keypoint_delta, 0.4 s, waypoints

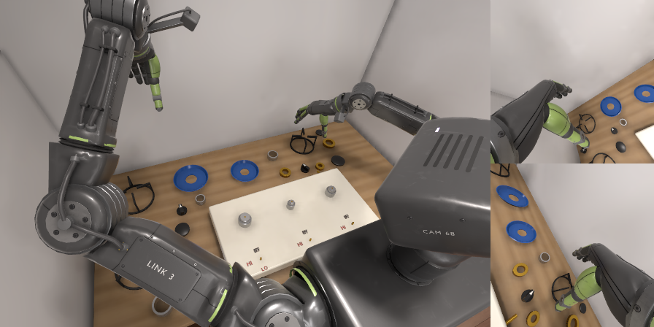R 268 589 718, -3 99 12, -81 -9 58, 96, tips 15 -12 123, 21 106 124, 4 106 125, -13 107 122, -28 104 102. L -196 315 498, 0 100 0, 37 0 -93, 96, tips 15 12 123, 21 -106 124, 4 -106 125, -13 -107 122, -28 -104 102. Base. Camera 799, 3 74 67, 100 -3 0

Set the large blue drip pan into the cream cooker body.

R508511499504492469511513480t500500500r500500500 L500500500 B500500500
